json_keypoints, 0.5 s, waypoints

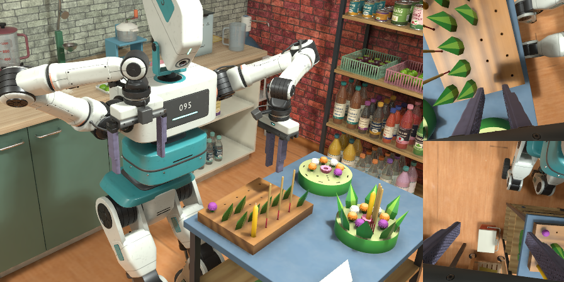R 303 -277 1107, 0 0 -100, 0 100 0, 128. L 391 167 970, 0 1 -100, -100 5 0, 35. Base. Camera 1262 -897 1752, -66 60 -46, 66 75 3
{"right": {"points": [303.5, -276.9, 1226.9, 303.4, -351.1, 1107.0, 303.5, -203.1, 1106.8]}, "left": {"points": [390.7, 166.0, 1090.3, 363.2, 168.4, 970.3, 418.1, 165.6, 970.2]}, "base": [0.0, 0.0, 0.000]}

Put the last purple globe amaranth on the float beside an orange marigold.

{"right": {"points": [303.3, -277.2, 1226.9, 303.3, -351.1, 1106.9, 303.3, -203.1, 1106.9]}, "left": {"points": [362.2, -11.8, 1073.4, 340.8, 5.4, 953.4, 384.0, -28.6, 953.4]}}
